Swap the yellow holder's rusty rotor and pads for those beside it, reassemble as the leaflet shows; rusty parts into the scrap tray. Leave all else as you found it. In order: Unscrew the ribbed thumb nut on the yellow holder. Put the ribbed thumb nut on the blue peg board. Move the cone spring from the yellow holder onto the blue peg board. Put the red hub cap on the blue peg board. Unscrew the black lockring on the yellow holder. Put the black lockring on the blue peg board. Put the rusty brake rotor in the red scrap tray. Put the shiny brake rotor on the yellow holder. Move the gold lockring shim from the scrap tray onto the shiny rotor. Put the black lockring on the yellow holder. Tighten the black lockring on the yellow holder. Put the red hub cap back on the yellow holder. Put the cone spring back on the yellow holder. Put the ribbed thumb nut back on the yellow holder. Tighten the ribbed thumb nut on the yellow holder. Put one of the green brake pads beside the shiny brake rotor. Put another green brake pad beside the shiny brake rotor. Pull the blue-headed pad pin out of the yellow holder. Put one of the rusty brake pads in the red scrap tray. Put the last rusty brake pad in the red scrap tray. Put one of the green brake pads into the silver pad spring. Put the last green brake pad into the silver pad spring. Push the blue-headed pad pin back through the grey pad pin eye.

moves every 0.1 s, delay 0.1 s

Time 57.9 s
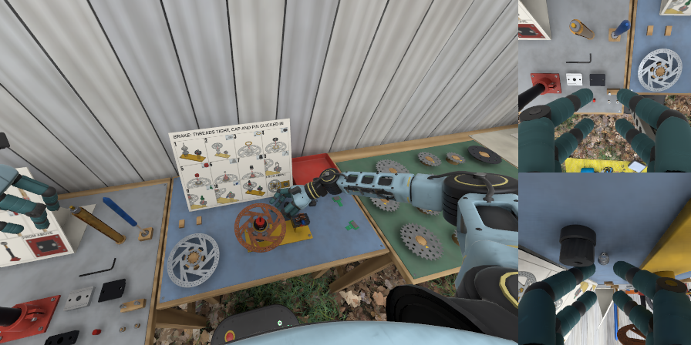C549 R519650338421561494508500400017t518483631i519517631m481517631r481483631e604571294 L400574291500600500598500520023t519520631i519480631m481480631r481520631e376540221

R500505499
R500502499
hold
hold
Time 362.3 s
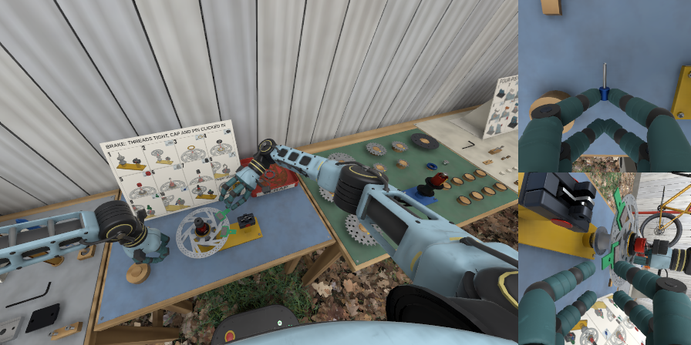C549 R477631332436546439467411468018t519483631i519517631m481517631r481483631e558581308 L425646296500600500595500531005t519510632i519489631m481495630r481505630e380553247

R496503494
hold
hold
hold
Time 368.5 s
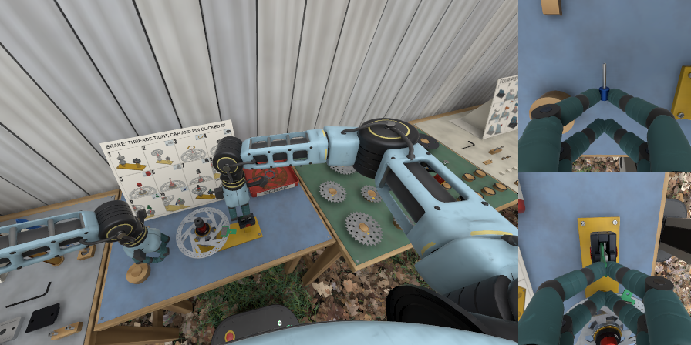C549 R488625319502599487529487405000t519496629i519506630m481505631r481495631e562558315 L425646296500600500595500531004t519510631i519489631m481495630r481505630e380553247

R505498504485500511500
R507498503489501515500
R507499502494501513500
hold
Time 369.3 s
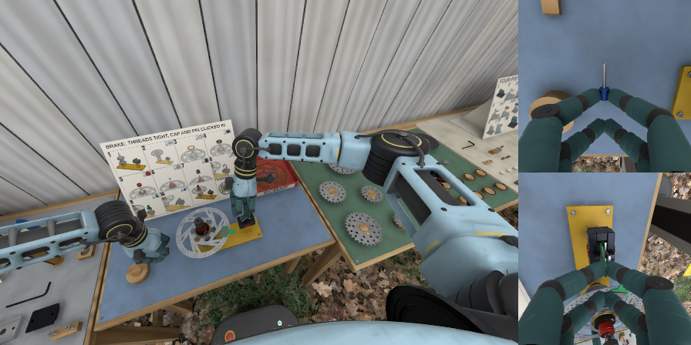C549 R489624320486594469532475409000t519495629i519506630m481505631r481495631e569562314 L425646296500600500595500531004t519510631i519489631m481495630r481505630e380553247

R501500499502500495500
R501501498504499489500
R499502498507499485500
R498502498507499484500e471488503
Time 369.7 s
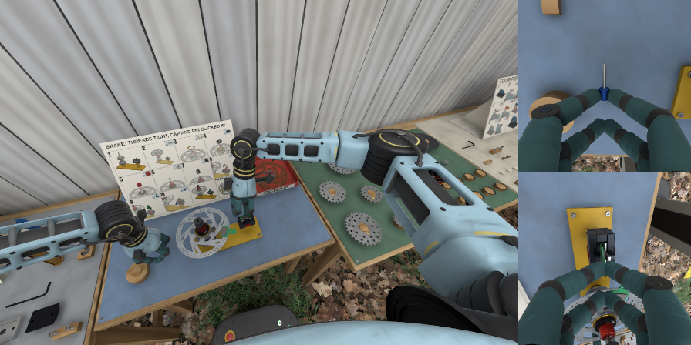C549 R489625320490595470531475408000t519495629i519506630m481505631r481495631e567562314 L425646296500600500595500531004t519510631i519489631m481495630r481505630e379553247

R498503497507499486500
R498503497506499488500
R498503497505499492500
R498504497505500496500
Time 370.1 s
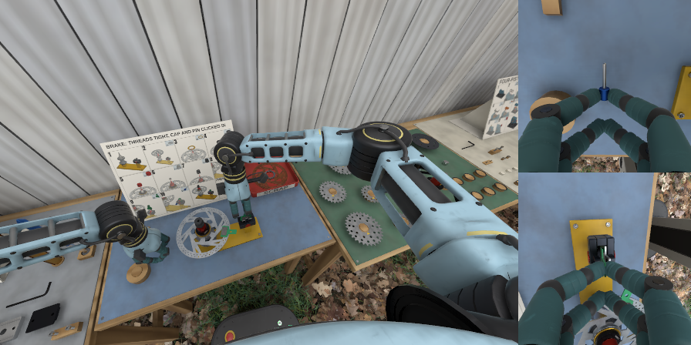C549 R489626320506597477528476407000t519495629i519506630m481505631r481495631e559559315 L425646296500600500595500531004t519510631i519489631m481495630r481505630e380553248

R499505497505500501500
R500507497504500505500
R500508497503500506500
R499509497
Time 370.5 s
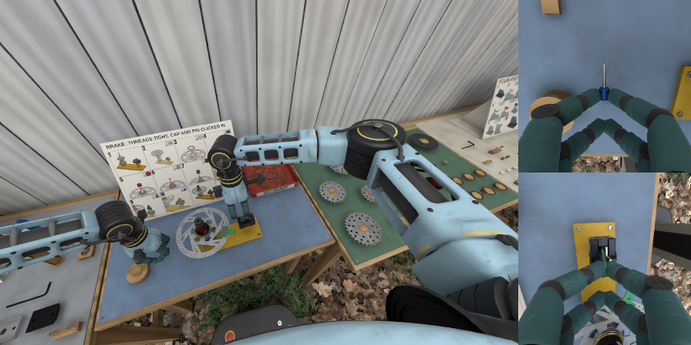C549 R488626320508598483528481406000t519495629i519506630m481505631r481495631e557558315 L425646296500600500595500531004t519510631i519489631m481495630r481505630e379553248

R499507498
Rt499523486i500464469
hold
Ri500465471
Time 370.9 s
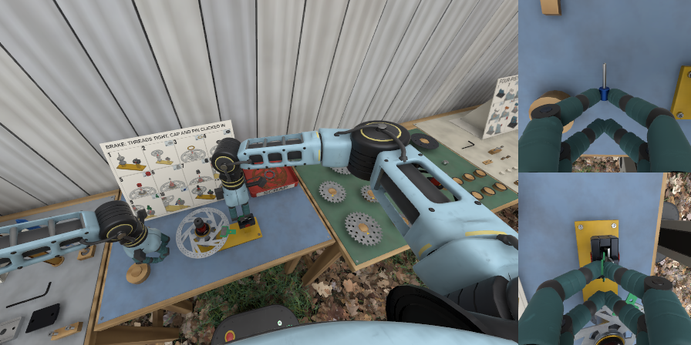C549 R488628320505599484529484406000t519493631i519504629m481505631r481495631e559559315 L425646296500600500595500531004t519510631i519489631m481495630r481505630e379553248

hold
hold
R499500497
R499497497
R499494497
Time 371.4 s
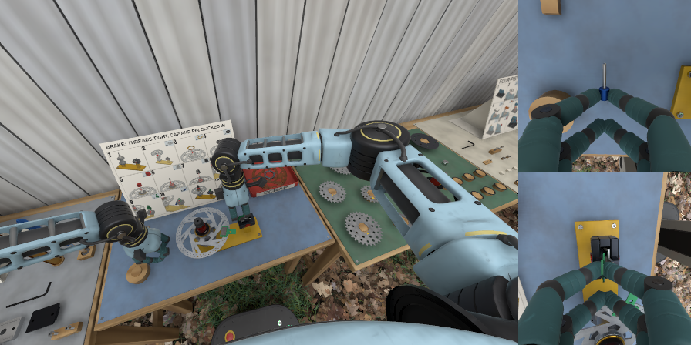C549 R488628320505599484529484406000t518493631i519504629m481505631r481495631e559559315 L425646296500600500595500531004t519510631i519489631m481495630r481505630e379553248

R499491497
R500489498
R501488499
R502488499
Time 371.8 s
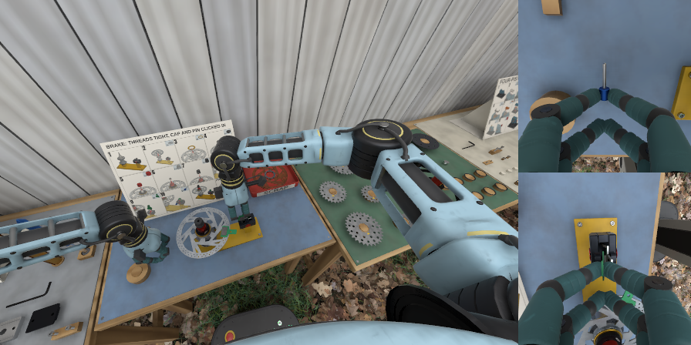C549 R488626319505599484529483406000t518493631i519504629m481505631r481495631e560558315 L425646296500600500595500531004t519510631i519489631m481495630r481505630e380553247

R501488499t501524485i500466472
R501487499
R501488500498500500500
R500489505490500497500
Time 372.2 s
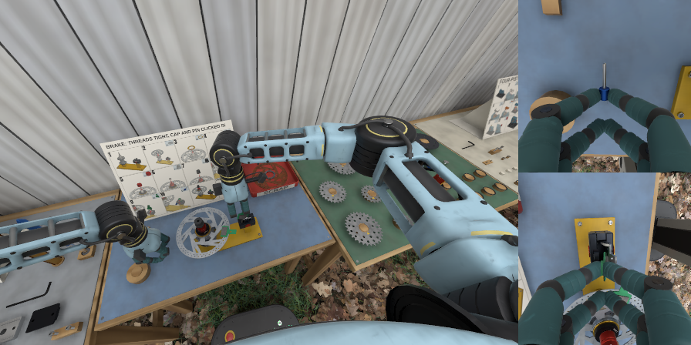C549 R488622319504599484529483406000t519493631i519504629m481505631r481495631e560556315 L425646296500600500595500531004t519510631i519489631m481495630r481505630e380553248

R498492510481500494500
R496497515473500490500
R494503517468500489500
R495504513472500491500
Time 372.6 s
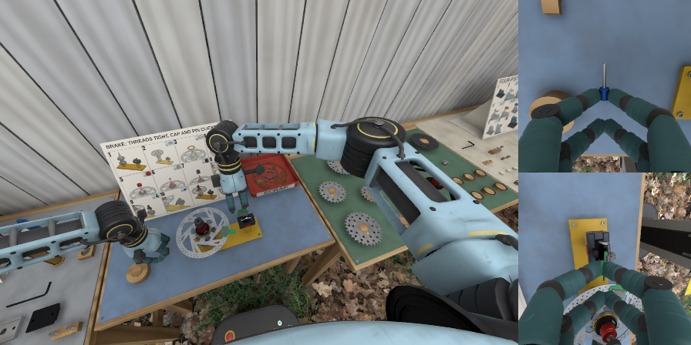C549 R487619322510594468527467410000t519493631i519504629m481505631r481495631e554557315 L425646296500600500595500531004t519510631i519489631m481495630r481505630e380553248

R497502506482500495500i500466473
Rt499525484
hold
hold
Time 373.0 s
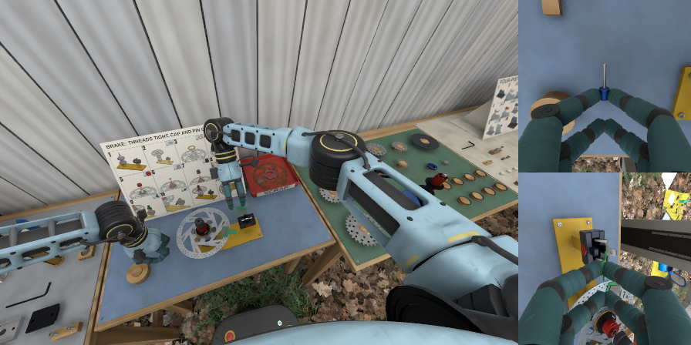C549 R486620324517582446524443421000t519493631i519504629m481505631r481495631e540561311 L425646296500600500595500531004t519510631i519489631m481495630r481505630e380553247

hold
R502502497513499504500
R503504494524498508500
R505505492524498509500 Li499525487
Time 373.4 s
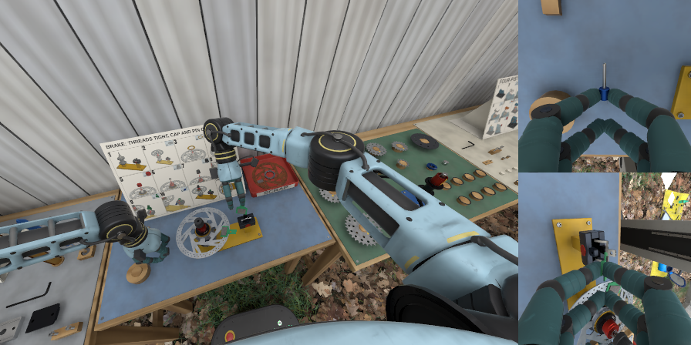C549 R486620325516584448524445420000t518493631i519504629m481505631r481495631e540561312 L425646296500600500595500531004t519510631i519489631m481495630r481505630e380553247

R505505492
R503505494
R502506495503500502500
R503505493511500504500i500467474
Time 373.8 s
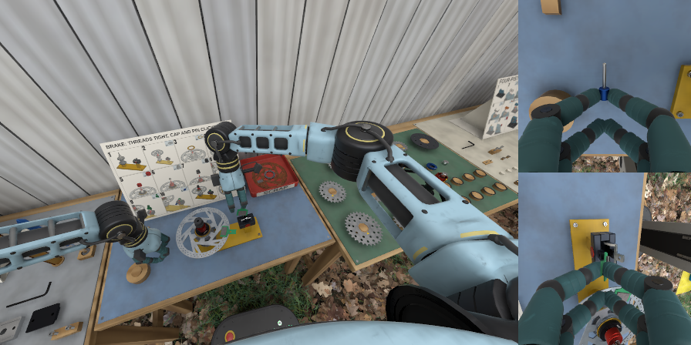C549 R486622323511594467529465411000t518493631i519504629m481505631r481495631e551558315 L425646296500600500595500531004t519510631i519489632m481495630r481505630e379553248

R505503489523500508500
R507501485535501512500
R507500482540500514500
R505500484532500512500
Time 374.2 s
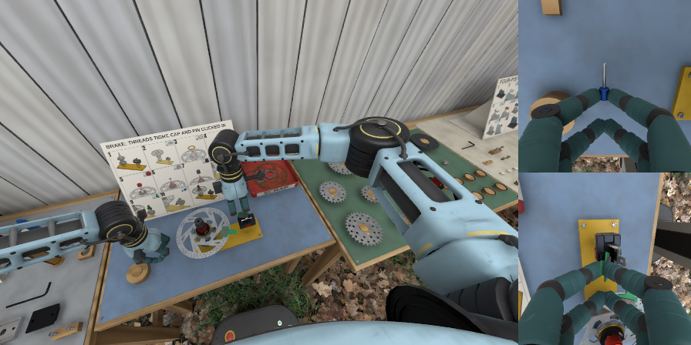C549 R488624321505599487530486406000t518493631i519504629m481505631r481495631e559556315 L425646296500600500595500531004t519510631i519489632m481495630r481505630e380553247

R502501489520499509500
R501502494
R500503498501500501500
R501502501494500499500
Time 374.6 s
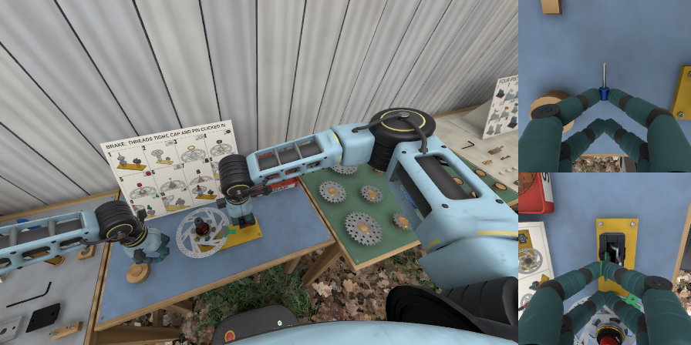C549 R488625318494599516530517406000t518493631i519504629m481505631r481495631e566552315 L425646296500600500595500531004t519510631i519489632m481495630r481505630e380553248

R501500502489500499500
R501498504485500502500t500526483i500467475
R503497505483500506500 Li499525486
R505498505485500512500 Li499525486
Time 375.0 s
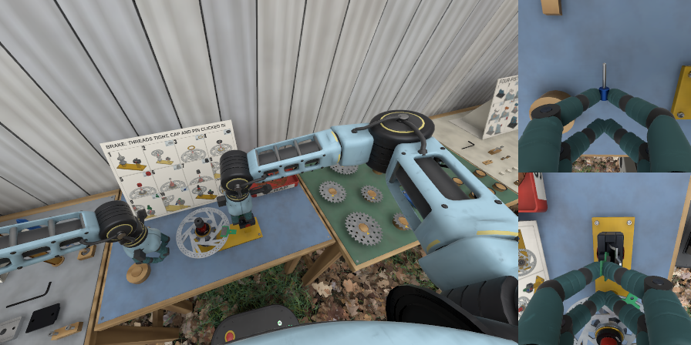C549 R488625319494600507530508405000t518493630i519504629m481505631r481495631e566554315 L425646296500600500595500531004t519510631i519489632m481495630r481505630e380553248

R507498503489501515500 Li499525486
R506498502494501513500 Li499525486
Li499525486
Li499525486
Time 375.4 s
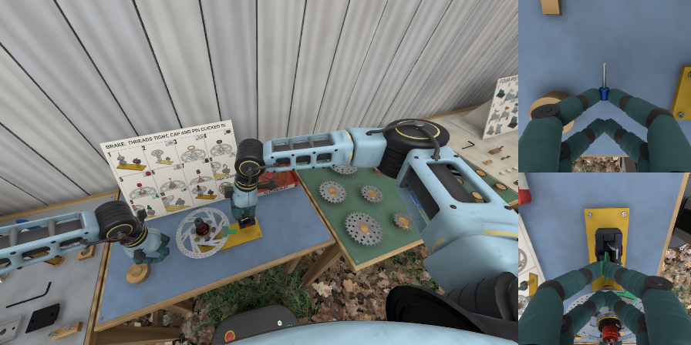C549 R489625320481598493529499404000t518493630i519504629m481505631r481495631e574557313 L425646296500600500595500531004t519510631i519489632m481495630r481505630e380553247

Li499525486
Li499525486
R501500499 Li499525486
R502500499501500497500 Li499525486
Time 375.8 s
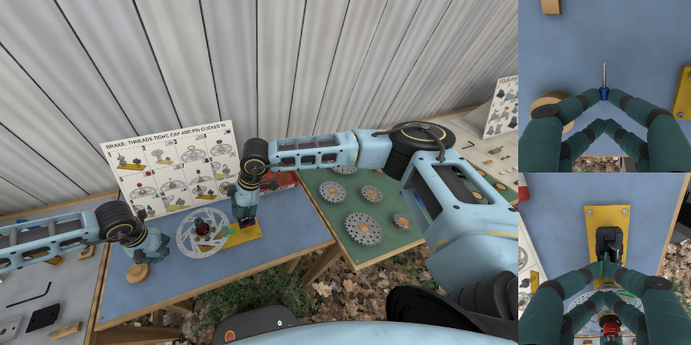C549 R489624320478597493529499404000t518493630i519504629m481505631r481495631e576558313 L425646296500600500595500531004t519510631i519489632m481495630r481505630e380553248

R501501498503499492500 Li499525486
R500502498506499487500i500468476 Li499525486
R499502498507499484500 Li499525486
R498502498507499485500 Li499525486
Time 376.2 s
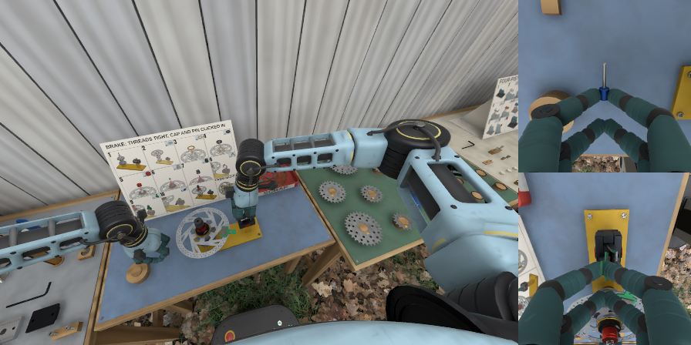C549 R489625320485599495530499405000t518493630i519504629m481505631r481495631e572557314 L425646296500600500595500531004t519510631i519489632m481495630r481505630e379553248

R497503497506499487500 Li499525486
R497503497506499490500 Li499525486
R497504497505499494500 Li499525486
R498504497505500499500 Li499525486
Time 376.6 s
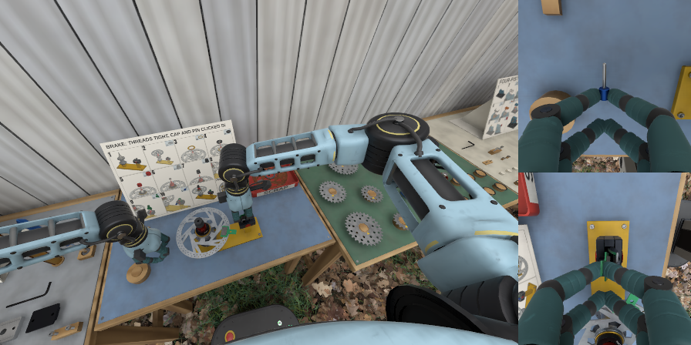C549 R489626319500600501531501405000t518493630i519504629m481505631r481495631e564555315 L425646296500600500595500531004t519510631i519489632m481495630r481505630e380553248

R500505497504500504500 Li499525486
R501505497504500506500 Li499525486
R501506497 Li499525486
R501506498 Li499525486
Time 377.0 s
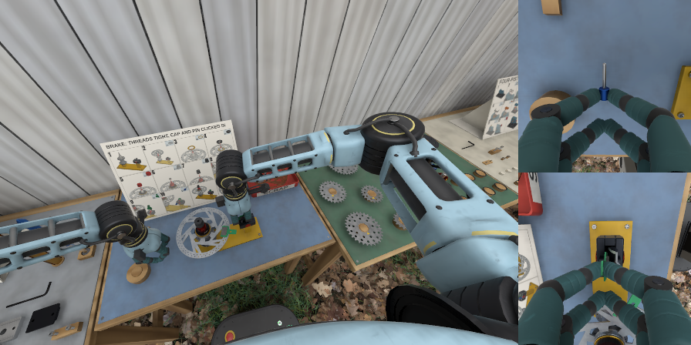C549 R488627319499600507531507405000t518493630i519504629m481505631r481495631e563555315 L425646296500600500595500531004t519510631i519489632m481495630r481505630e380553248

Li499525486
Li499525486
Li499525486
Li499525486
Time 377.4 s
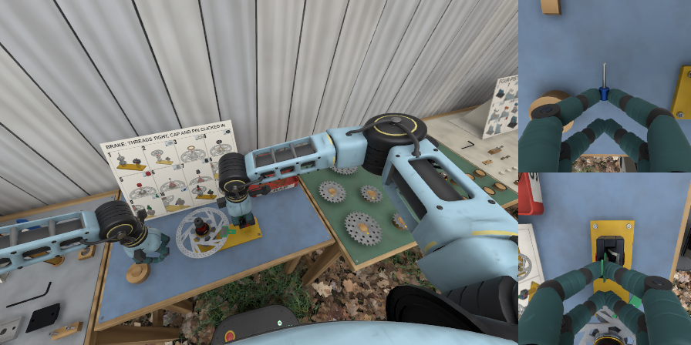C549 R488628319497600508531509405000t518493630i519504629m481505631r481495631e564555315 L425646296500600500595500531004t519510631i519489632m481495630r481505630e379553248

Rt500526482i499468477 Li499525486
R499503499499500501500 Li499525486
R499501498 Li499525486
R499497498 Li499525486
R499494498 Li499525486
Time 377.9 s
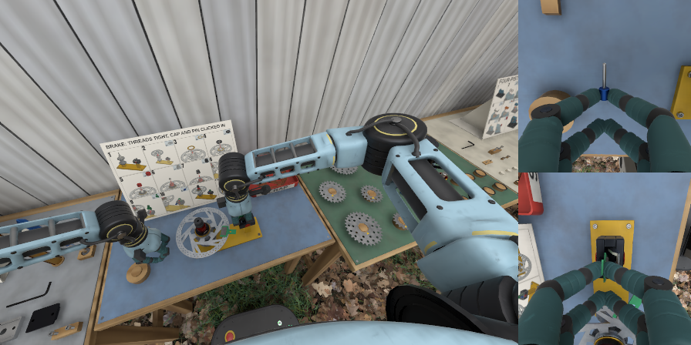C549 R488628319497600508531508405000t519494630i519504629m481505631r481495631e564555315 L425646296500600500595500531004t519510631i519489632m481495630r481505630e379553248

R499491499 Li499525486
R500489499 Li499525486
R501488499 Li499525486
R501488499 Li499525486
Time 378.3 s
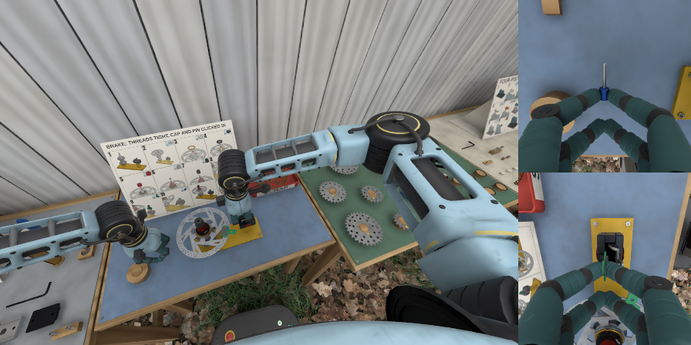C549 R488625319497600507531508405000t519494630i519505630m481505631r481495631e564554315 L425646296500600500595500531004t519510631i519489632m481495630r481505630e380553248

R501488499e500490501 Li499525486
R501487500e500491500 Li499525486
R501488501499500499500 Li499525486
R500489505491500497500 Li499525486
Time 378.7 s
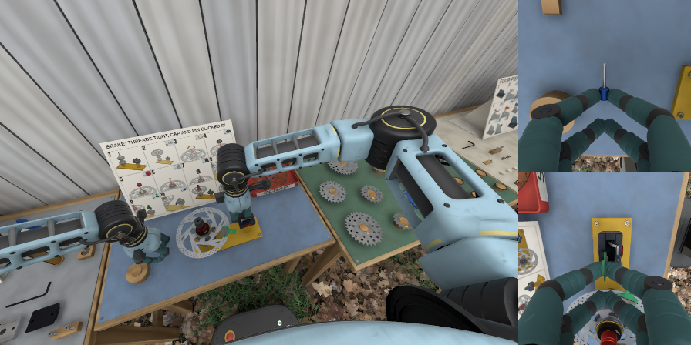C549 R488621319497600507531508405000t519494630i519505630m481505631r481495631e565551315 L425646296500600500595500531004t519510631i519489632m481495630r481505630e380553248

R498491510481500494500 Li499525486
R495497516470500490500 Li499525486
R494501519465500488500i499466475 Li499525486
R495502513472500491500 Li499525486
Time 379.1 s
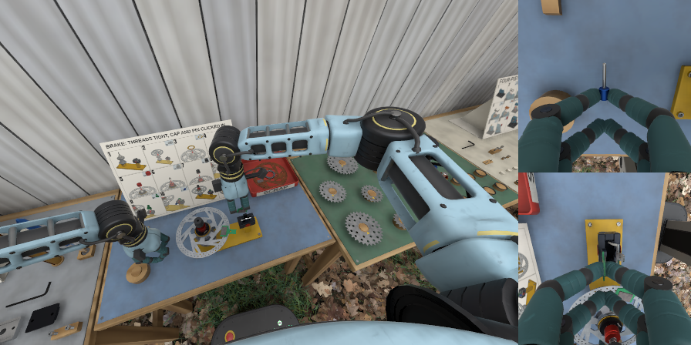C549 R487619322505599486530485406000t518494629i519505630m481505631r481495631e561552316 L425646296500600500595500531004t519510631i519489632m481495630r481505630e379553248

Li499525486
R500500501494500499500 Li499525486
Li499525486
Li499525486
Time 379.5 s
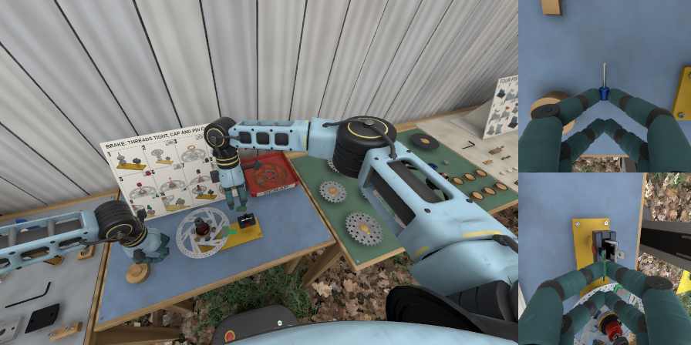C549 R486619324510594467529465411000t518494629i519505630m481505631r481495631e552556315 L425646296500600500595500531004t519510631i519489632m481495630r481505630e380553247

Li499525486
Li499525486
R500501499498501499500 Li499525486
R501503498493502496500 Li499525486
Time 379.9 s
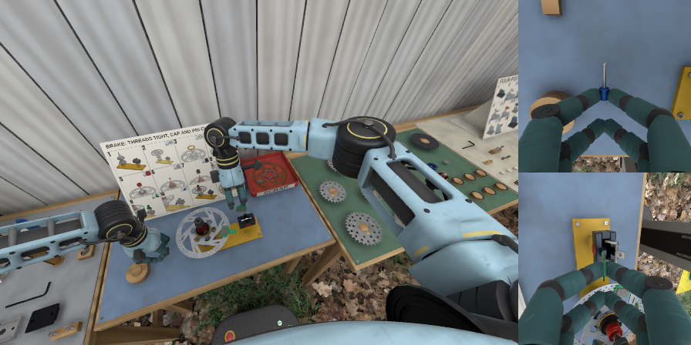C549 R486620324510594467529465411000t518494629i519505630m481505631r481495631e551556315 L425646296500600500595500531004t519510631i519489632m481495630r481505630e380553247

R501505497491502495500 Li499525486
R502507497 Li499525486
R502508496 Li499525486
R502508496 Li499525486
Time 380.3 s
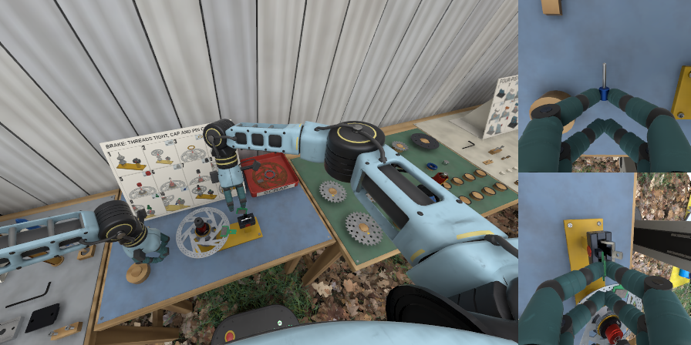C549 R486621323514590459526457414000t518494629i519505630m481505631r481495631e548558314 L425646296500600500595500531004t519510631i519489632m481495630r481505630e380553247

R503507496 Li499525486
R503507496t500524484i499466474 Li499525486
R502505496501500501500 Li499525486
R502503496504500502500 Li499525486
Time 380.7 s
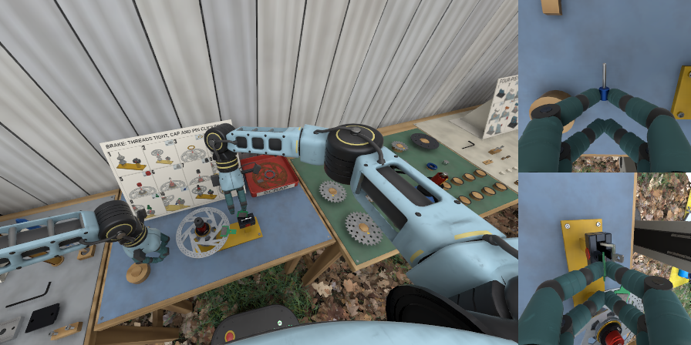C549 R487624323514590459525456414000t518494629i519505630m481505631r481495631e548560314 L425646296500600500595500531004t519510631i519489632m481495630r481505630e380553247

R503500495510500504500 Li499525486
R504498493518500506500 Li499525486
R505496490527500509500 Li499525486
R506497487536500512500 Li499525486
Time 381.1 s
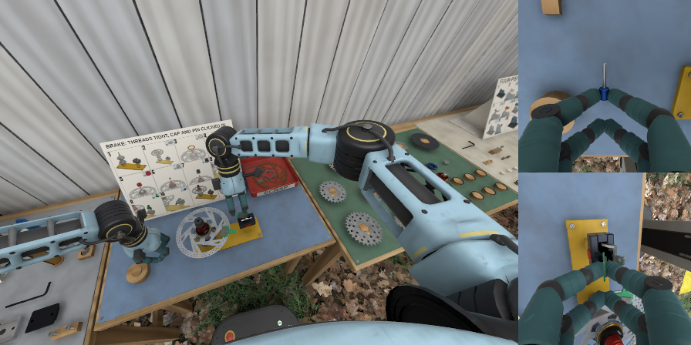C549 R487624321510595470527469409000t518494629i519505630m481505631r481495631e552558315 L425646296500600500595500531004t519510631i519489632m481495630r481505630e380553247

R505498486535500512500 Li498525486
R503499488526500510500 Li498525486
R501501493 Li498525486
R501502497 Li498525486
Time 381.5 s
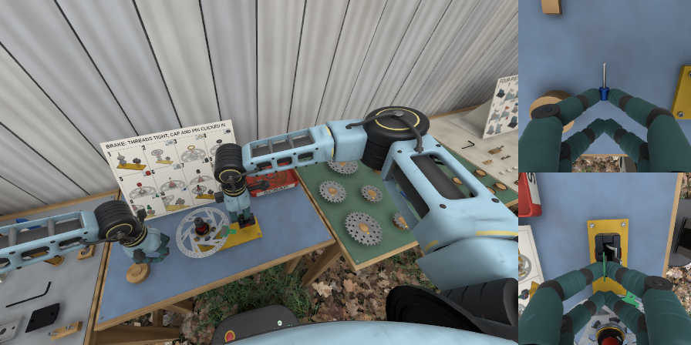C549 R488624319499600505528505404000t518494629i519505630m481505631r481495631e562552316 L425646296500600500595500531004t519510631i519489632m481495630r481505630e379553248

R500502500498500501500 Li498525486
R500501502492499499500 Li498525486
R501499504487499501500i499465474 Li498525486
R502498505483500504500 Li498525486
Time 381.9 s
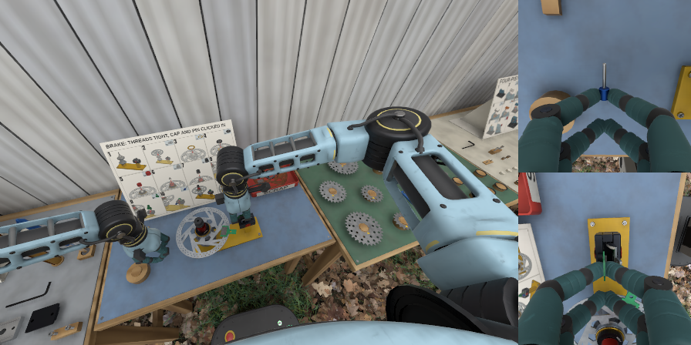C549 R488625319498600503529503404000t518494629i519505630m481505631r481495631e563552315 L425646296500600500595500531004t519510631i519489632m481495630r481505630e380553248

R504498505483500509500 Li498525486
R506498504487501514500 Li498525486
R507499502491501514500 Li498525486
R505499501496501510500 Li498525486
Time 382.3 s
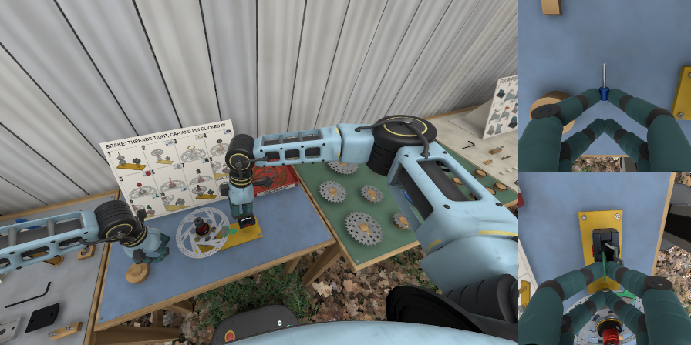C549 R488624320488598486529490405000t518494629i519505630m481505631r481495631e568556315 L425646296500600500595500531004t519510631i519489632m481495630r481505630e380553247

R503499500t500524485i499465474 Li498525486
Ri499465474 Li498525486
Ri499465474 Li498525486
Ri499465473 Li498525486
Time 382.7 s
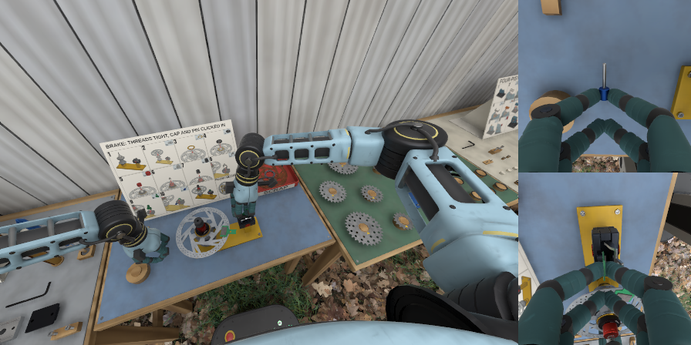C549 R489624320482597484529489405000t518494629i519505630m481505631r481495631e573557314 L425646296500600500595500531004t519510631i519489632m481495630r481505630e380553247

Li498525486
R501500499502499495500 Li498525486
R501501499504499490500 Li498525486
R500502498506499485500 Li498525486
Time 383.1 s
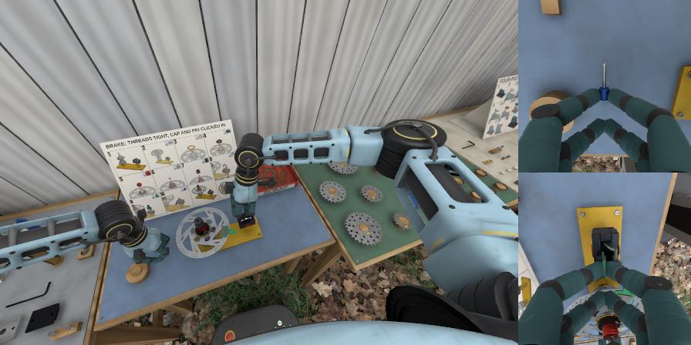C549 R489624320484598484529489405000t518494629i519505630m481505631r481495631e572557314 L425646296500600500595500531004t519510631i519489632m481495630r481505630e379553247

R499502498507499484500 Li498525486
R498503497507499485500 Li498525486
R497503497506499489500 Li498525486
R497504497505499492500 Li498525486
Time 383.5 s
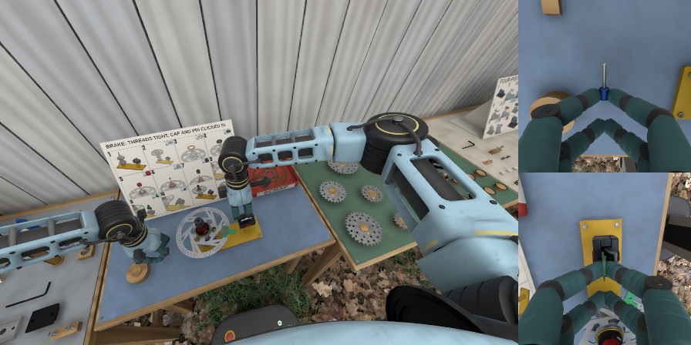C549 R489625320501600491528491405000t518494629i519505630m481505631r481495631e564555315 L425646296500600500595500531004t519510631i519489632m481495630r481505630e380553247

R497504497505500496500 Li498525486
R499504497505500501500 Li498525486
R500505497505500505500 Li498525486
R501506498503500506500 Li498525486
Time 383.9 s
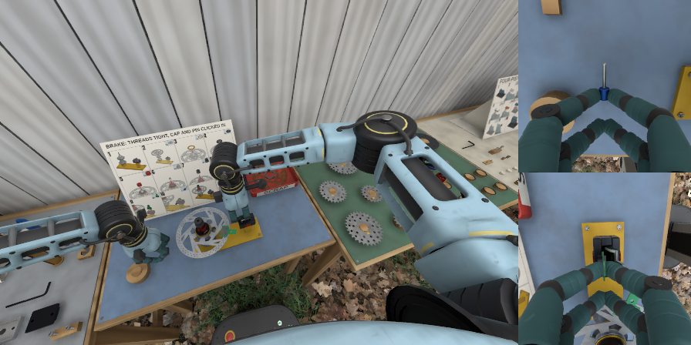C549 R488627319505600496528495404000t518494629i519505630m481505631r481495631e559554315 L425646296500600500595500531004t519510631i519489632m481495630r481505630e380553247

R501506498 Li498525486
Li498525486
Li498526486
Li498526486
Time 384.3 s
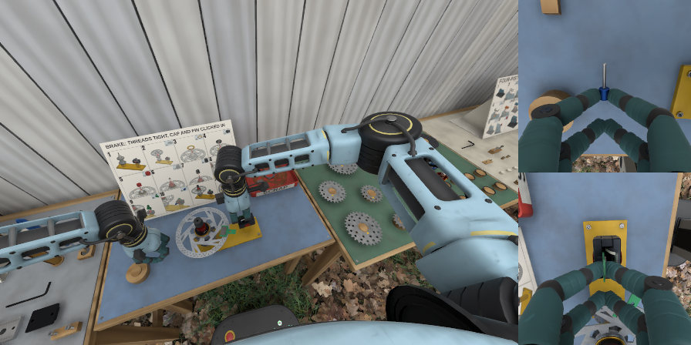C549 R488628319501600499528499404000t519494629i519505630m481505631r481495631e561554316 L425646296500600500595500531004t519510631i519489632m481495630r481505630e379553248

Li498525486
Li498525486
Li498526486
R499501498 Li498526486
R499498498 Li498526486
R499495498 Li498526486
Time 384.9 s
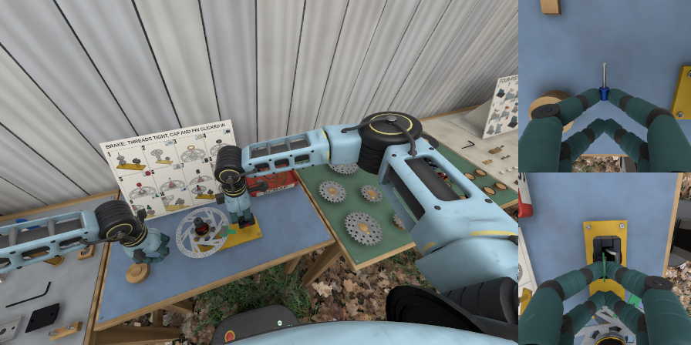C549 R488628319501600499528498404000t519494629i519505630m481505631r481495631e561554316 L425646296500600500595500531004t519510631i519489632m481495630r481505630e379553248

R499493499 Li498526486
R500490499i499465473 Li498526486
R501489499i499465473 Li498526486
R501488499i499465473 Li498526486
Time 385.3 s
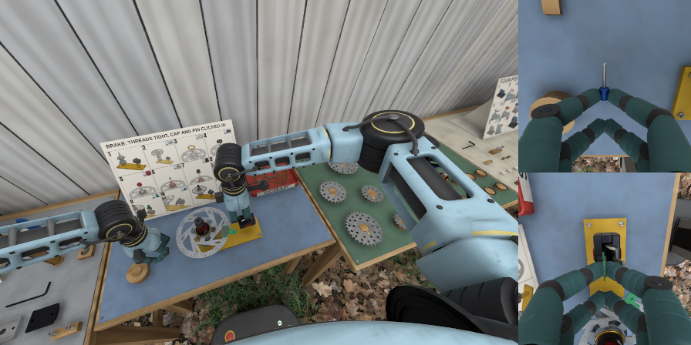C549 R488626319501600498529498404000t519494629i519505630m481505631r481495631e562554315 L425646296500600500595500531004t519510631i519489632m481495630r481505630e380553247

R501488499i499465473 Li498526486
R501487499i499465473 Li498526486
R501487499i499465472 Li498526486
R500488502495500498500 Li498526486
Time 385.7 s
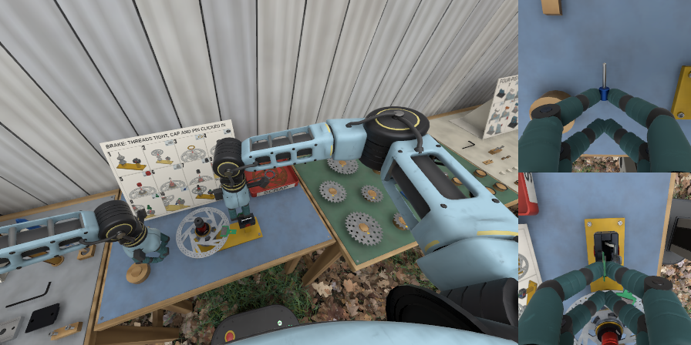C549 R488622319500600498529498404000t519494629i519505630m481505631r481495631e562552315 L425646296500600500595500531004t519510631i519489632m481495630r481505630e380553247

R499490508486500495500 Li498526486
R496494514476500492500 Lt500485493i498526486
R494500519466500489500 Li498526486
R494502516467500490500 Li498526486
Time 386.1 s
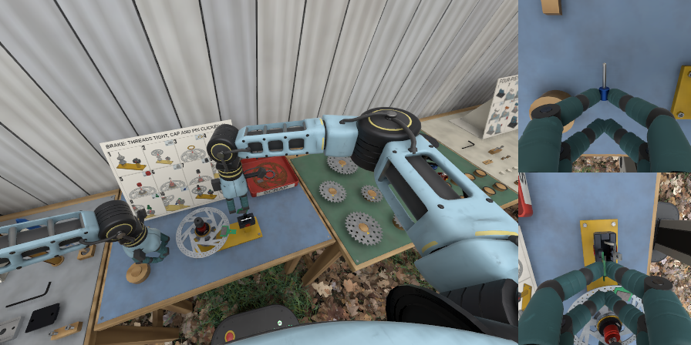C549 R487619322507598482528481406000t519494629i519505630m481505631r481495631e559552316 L425646296500600500595500531004t519510631i519489632m481495630r481505630e380553248

R496502509477500494500 Li498526486
Li498526486
Li498526486
Li498526486
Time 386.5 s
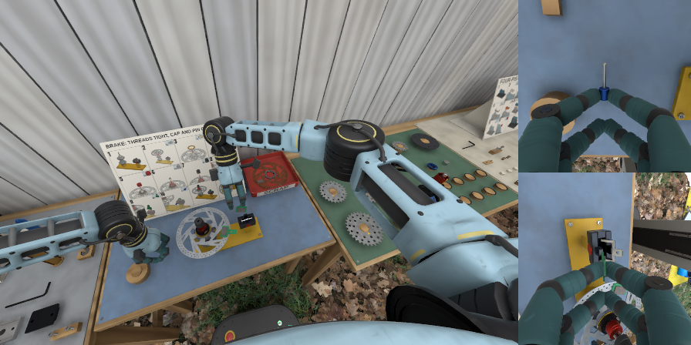C549 R486620324513590458526456414000t519494629i519505630m481505631r481495631e547557314 L425646296500600500595500531004t519510631i519489632m481495630r481505630e380553247

Rt500523485i499465472 Li498526486
Ri499465472 Li498526486
R502502499499499500500i499465472 Li498526486
R503504497497498500500i499465472 Li498526486
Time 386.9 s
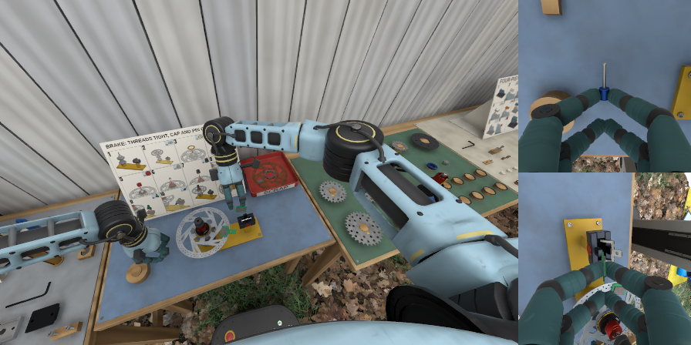C549 R486620324513590458526456414000t519494629i519505630m481505631r481495631e547558314 L425646296500600500595500531004t519510631i519489632m481495630r481505630e380553247

R503507496i499465472 Li498526486
R503508495i499465472 Li498526486
R502508495499500500500i499465472 Li498526486
R502507496i499465472 Li498526486
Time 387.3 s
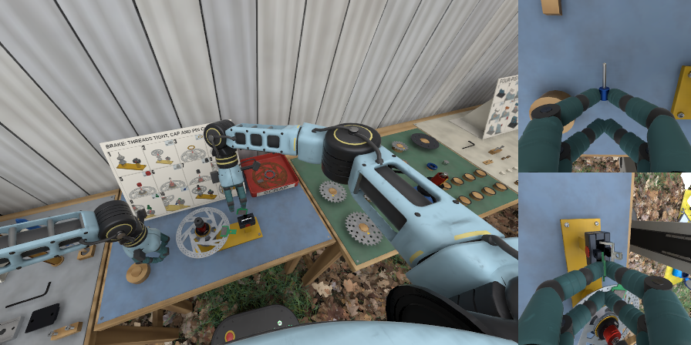C549 R486622323514589456527454416000t519494629i519505630m481505631r481495631e546559314 L425646296500600500595500531004t519510631i519489632m481495630r481505630e380553247

R503506496i499465472 Li498526486
R503505496i499465472 Li498526486
R503504496503500501500i499465472 Li498526486
R502502496507500502500i499465472 Li498526486
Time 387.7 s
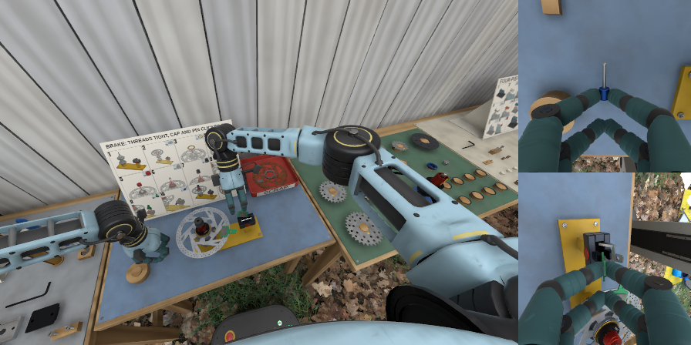C549 R487624322514588455527453416000t519494629i519505630m481505631r481495631e547560314 L425646296500600500595500531004t519510631i519489632m481495630r481505630e380553247

R503499494514500504500i499465472 Li498526486
R504497492522500507500i499465472 Li498526486
R505496488532500511500i499465472 Li498526486
R506497485537500513500i499464472 Li498526486
